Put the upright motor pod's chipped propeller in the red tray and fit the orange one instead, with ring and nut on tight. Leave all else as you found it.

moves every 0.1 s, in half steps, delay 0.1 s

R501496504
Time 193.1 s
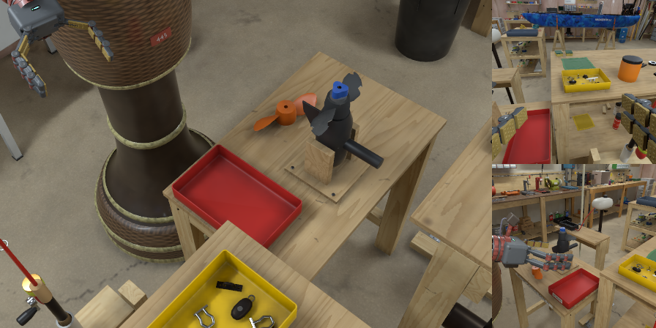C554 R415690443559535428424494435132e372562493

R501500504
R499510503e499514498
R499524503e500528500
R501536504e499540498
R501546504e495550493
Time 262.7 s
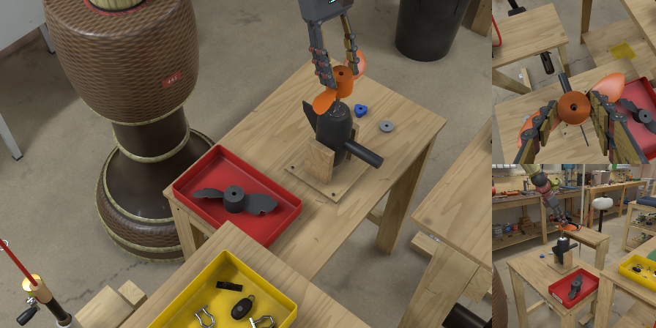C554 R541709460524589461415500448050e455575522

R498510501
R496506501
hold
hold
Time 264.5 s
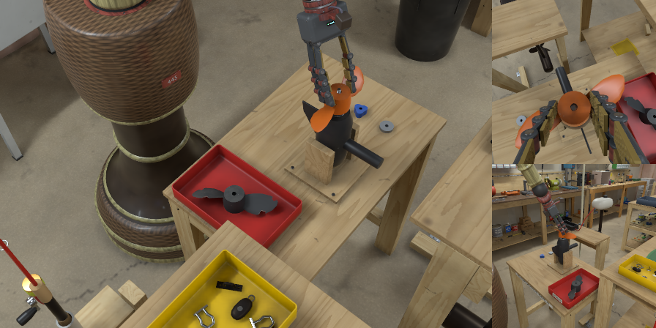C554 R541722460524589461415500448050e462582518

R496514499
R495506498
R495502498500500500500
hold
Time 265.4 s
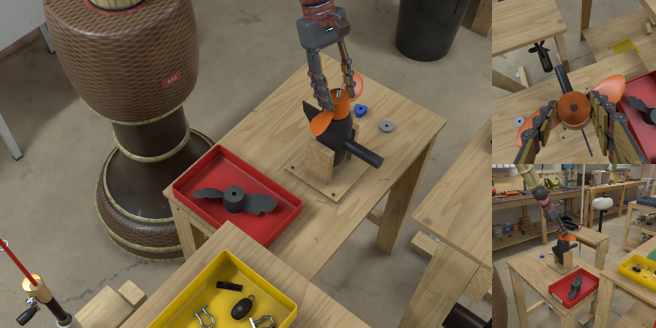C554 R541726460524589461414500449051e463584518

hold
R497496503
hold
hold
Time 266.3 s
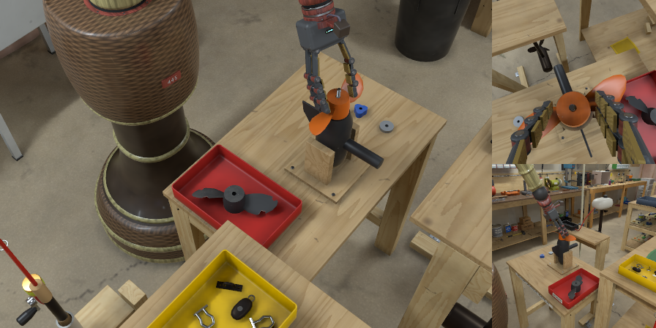C554 R540726460523589461414500449066e463583518

R500428523498496501496
R523444547492492503500
R544470569487486505493
R561490582484484503500
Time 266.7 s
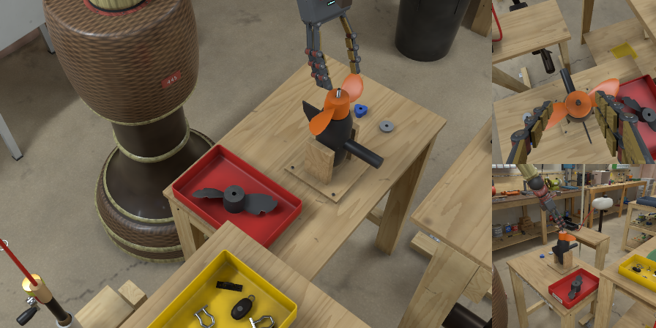C554 R542712465524588459416499446066e457576524

R564502586486482503491
R562514580491482503500
R562526574495484504496
R562544561503486508500
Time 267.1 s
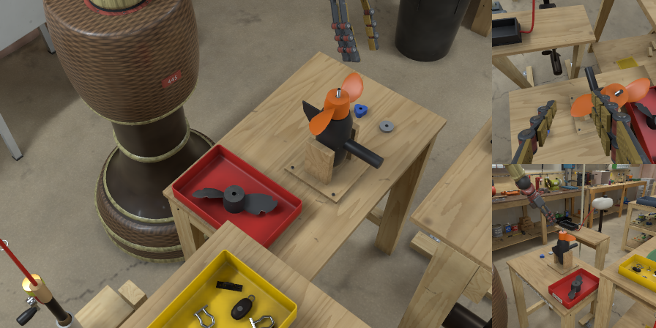C554 R556712483527584454423490437055e464580532

R562562550510488511500
R556578531520490514500
R548586515525494517500
R537590497529496517500
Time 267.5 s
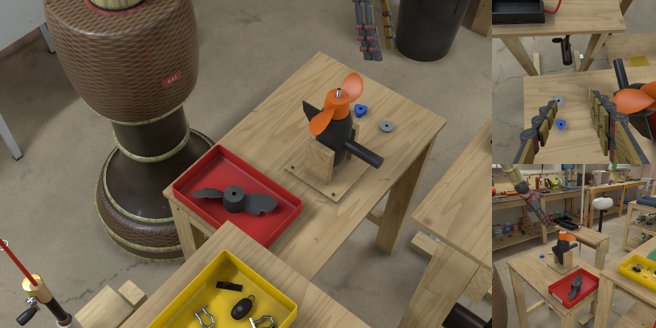C554 R569725494523589461430487430052e480589533

R530590489531498517500
R524588483533500516500
R521586482531502517500
R517588483528502513500
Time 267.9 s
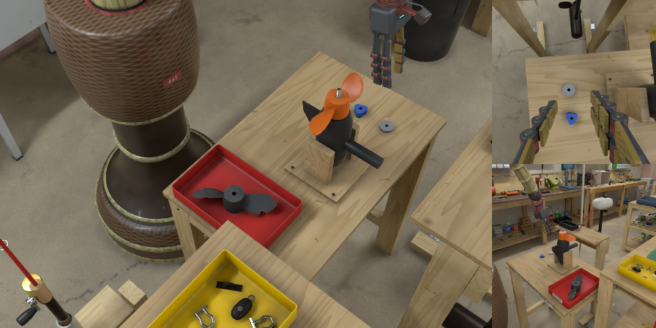C554 R576743493511597478432492427052e495604524

R516592486525500510500
R507588491517500507500
R502578495
R497556497502500499500
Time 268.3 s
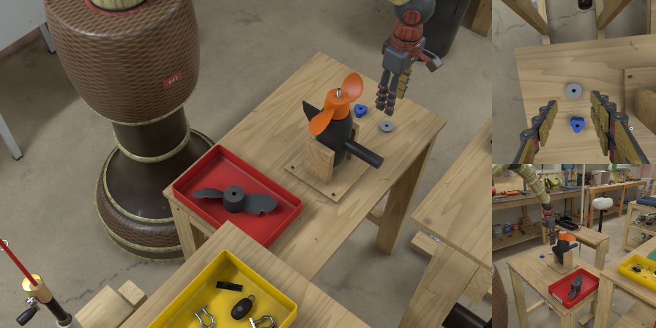C554 R581765490500600499432499427052e506623514

R497536499
R497514499
hold
hold
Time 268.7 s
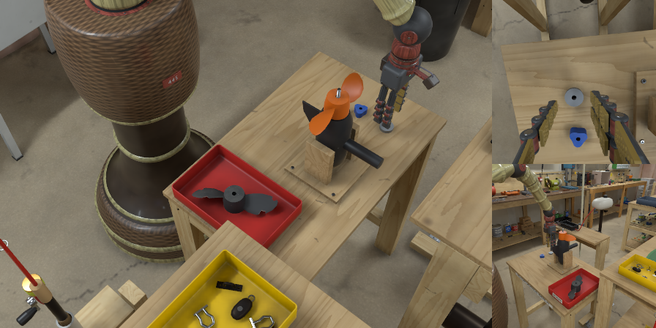C554 R581775489500600500432500427052e509631512

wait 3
R498496501
R499494503
hold
hold
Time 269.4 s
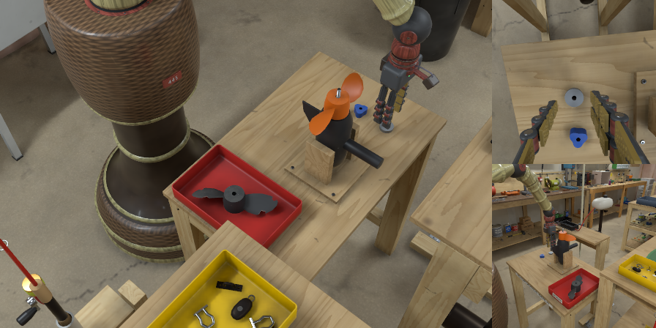C554 R581774489500600500432500427052e509630513

hold
R497514499
R496530499
R496540501
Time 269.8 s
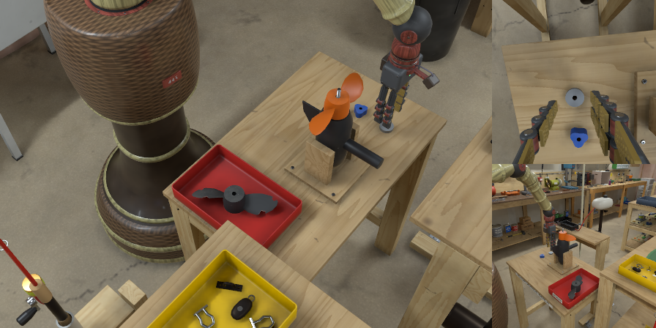C554 R581774489500600500432500427052e509631513

R498536501
R496528501
R496516499
R497504499
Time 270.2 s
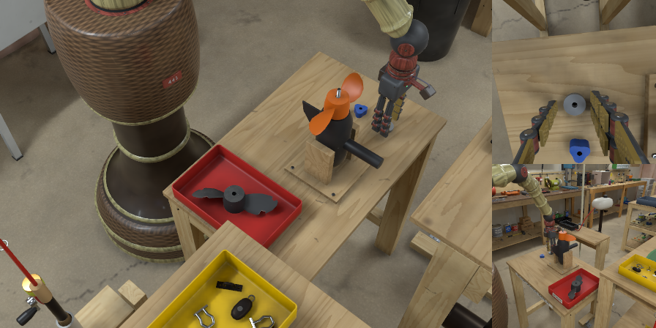C554 R581784490500600500432500427052e511638512

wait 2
R496496501500500500460
R496496501500500500460
R496496501500500500460
hold
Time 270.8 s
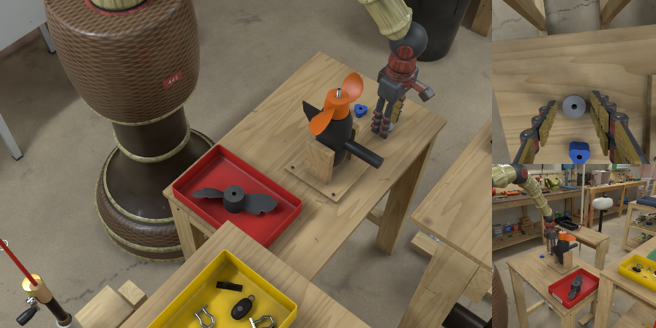C554 R581785489500600500432500427052e511638512

R498496501500500500460
R498496501500500500460
R498496501500500500464
hold
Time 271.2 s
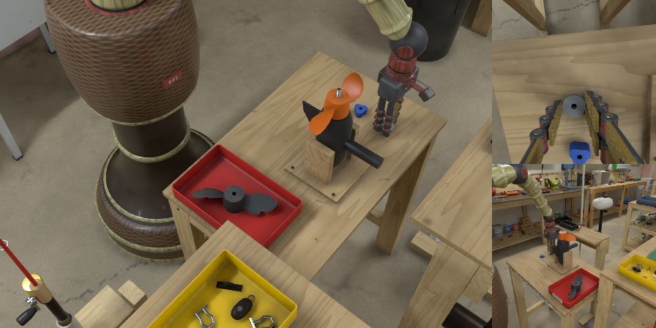C554 R581785490500600500432500427034e511638512

hold
hold
hold
hold
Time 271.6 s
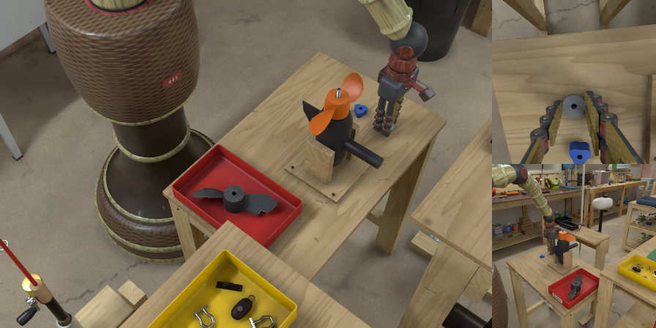C554 R581785490500600500432500427034e511638512

R496472499
R496446499499500498500
R497420499497500497500
R495408498492502494500
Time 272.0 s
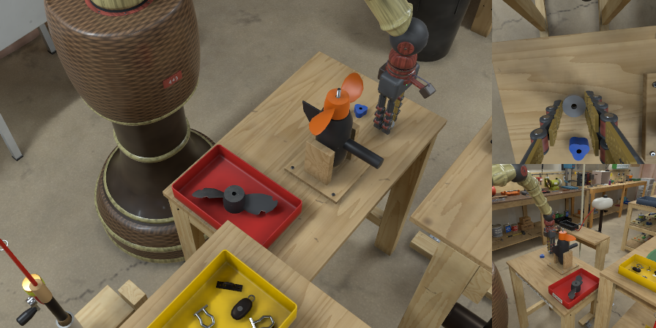C554 R581780489500600500432500427034e510634512

R494396496481502490500
R492388494474502486500
R490386495469502485500
R489386493469502483500
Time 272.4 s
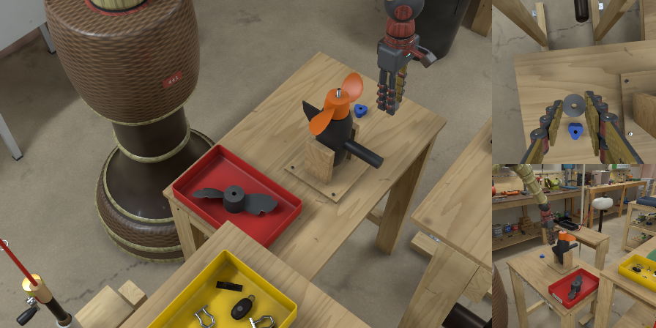C554 R580760489508599488431497428034e502616518

R488386489469502485500
R483386487472504487500
R472390482477506489500
R460398476485508493500
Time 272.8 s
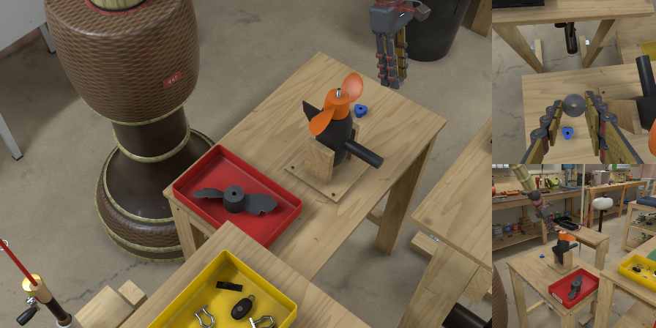C554 R577736487519593467429490431034e490599526

R444410469495508498500
R433424460505510502500
R423442455516514509500
R418458453526516512500
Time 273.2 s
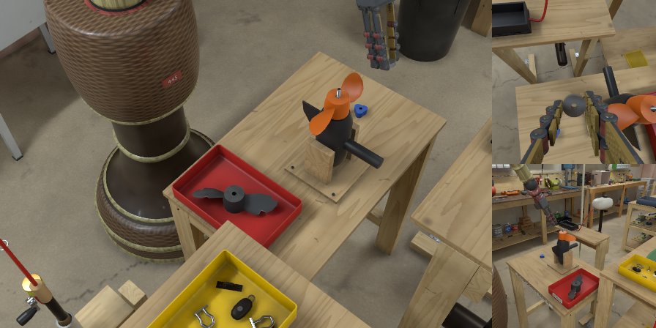C554 R567718480520590461425489435034e476586527

R418476455531514515500
R423486457532514514500
R427494462534514513500
R432496464534512511500
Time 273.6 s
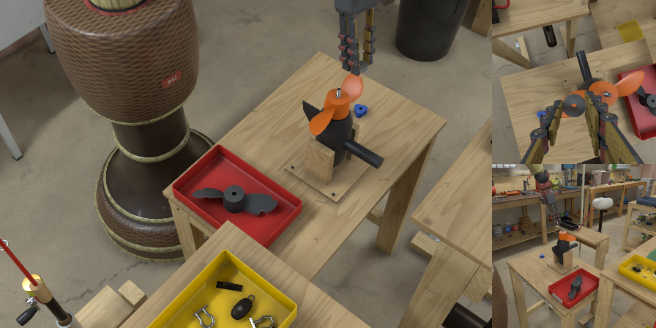C554 R550712471508597479419494442034e468581520

R446496472528510507500
R459496480519508506500
R476498492510504503500
hold
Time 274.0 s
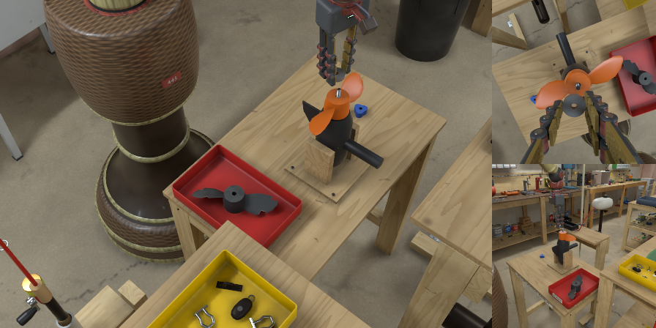C554 R539712465501600499415500448034e465581512

hold
R497496499
hold
hold
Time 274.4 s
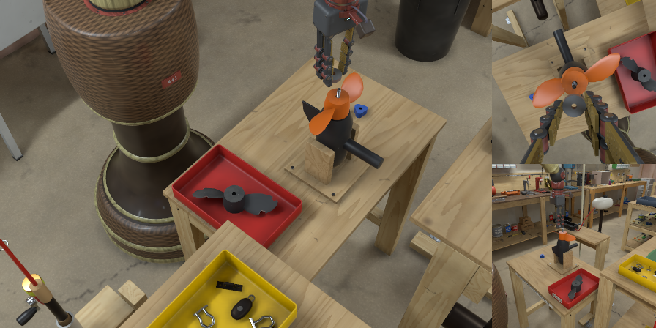C554 R538712465500600500414500448034e465581511

hold
R495498498
hold
hold
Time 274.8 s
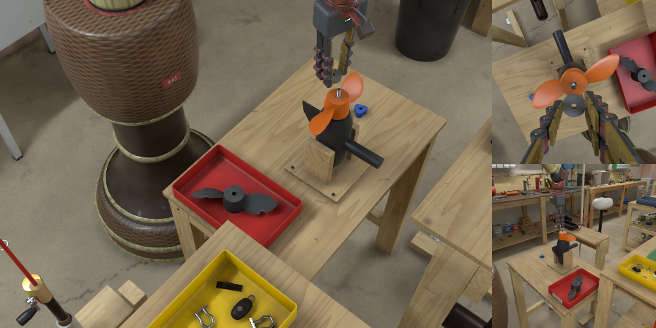C554 R538712464500600500414500448034e465581511

hold
R505496490
R512498479
R514502474
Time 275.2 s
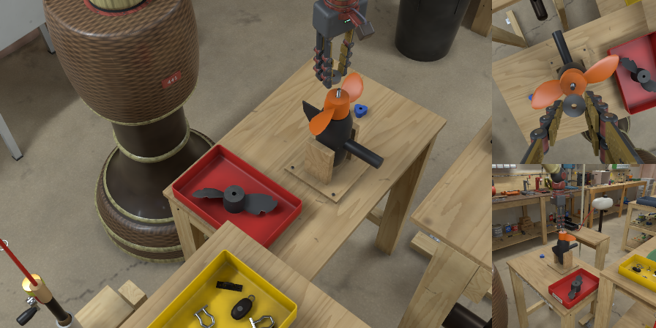C554 R538712463500600500414500448034e465582510

R509508478
R504506488
R499502496
R496498501
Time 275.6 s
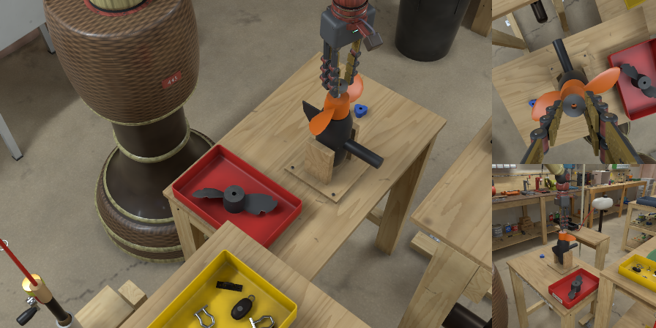C554 R541714459500600500414500448034e468585507

hold
hold
hold
hold
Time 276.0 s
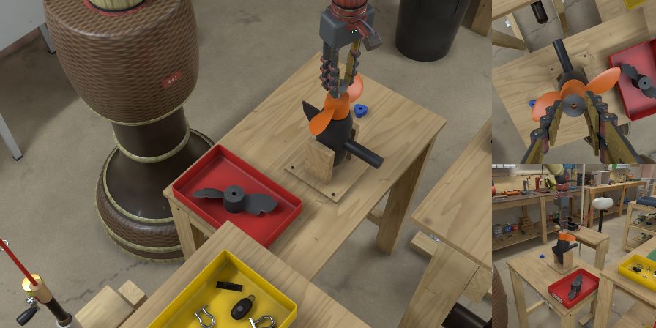C554 R541714459500600500414500448034e468585507

hold
R497496503
hold
hold
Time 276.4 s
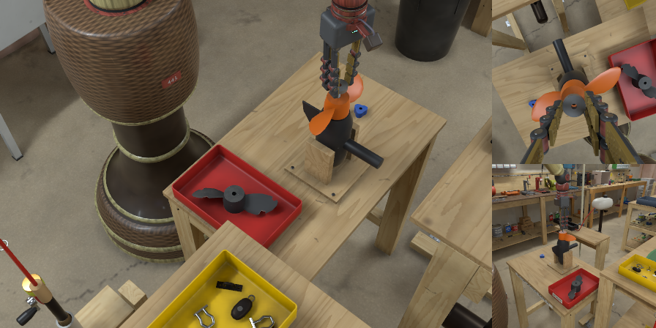C554 R541714459500600500414500448034e468585507

hold
R497500499
R497504499
R497508499
R498510501
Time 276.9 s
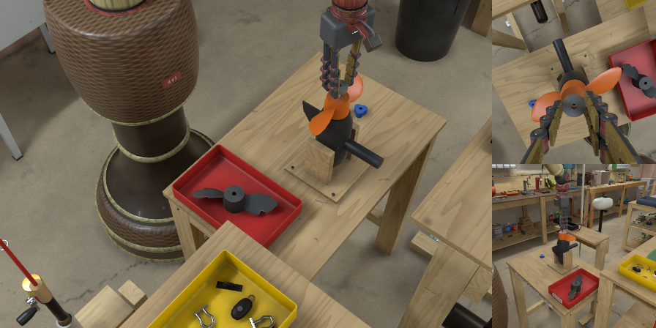C554 R541715459500600500414500448034e468585507

hold
hold
hold
R496496499
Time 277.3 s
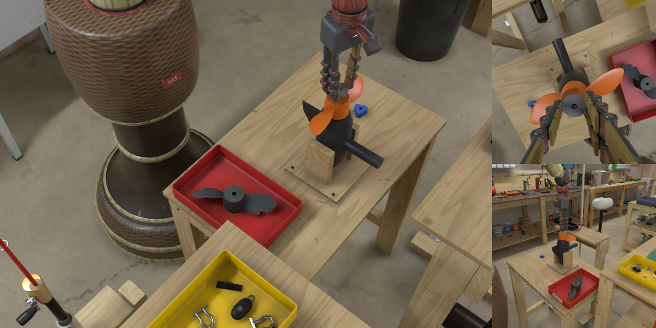C554 R541717459500600500414500448034e469586507

R496498499
R498508501
R498518501
R498518501
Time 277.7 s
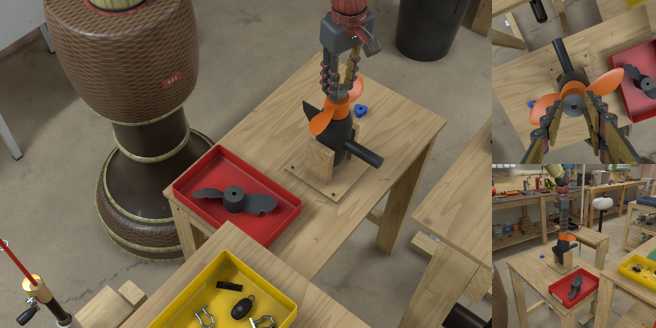C554 R541718459500600500414500448034e469586506

R497512499500500500514
hold
hold
R496502501
